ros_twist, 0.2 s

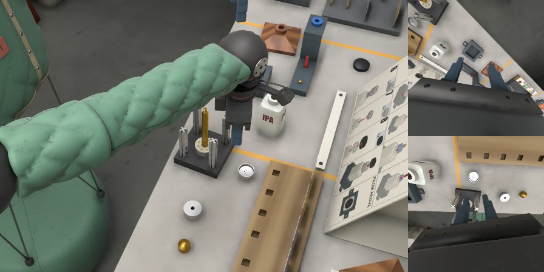R 721 -83 952, 0 0 -100, 24 -97 0, 30. L 643 185 1041, 0 0 -100, -44 90 0, 56. Camera 886 -811 1873, -19 59 -78, 95 31 0

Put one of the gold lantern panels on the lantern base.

right_twist: {linear: {x: 0.088, y: 0.003, z: 0.003}, angular: {x: 0.01, y: -0.03, z: 0.74}}
right_gripper: {position: 0.030}
left_twist: {linear: {x: 0.000, y: 0.000, z: 0.000}, angular: {x: 0.00, y: 0.00, z: 0.00}}
left_gripper: {position: 0.056}
